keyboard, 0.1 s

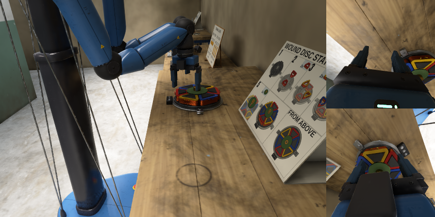R 75 325 941, 0 100 0, -86 0 51, 94. L 77 333 1205, 0 100 0, 67 0 -74, 66. Base. Camera 420, -2 41 91, 100 6 0

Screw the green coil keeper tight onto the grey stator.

R> a18 s18
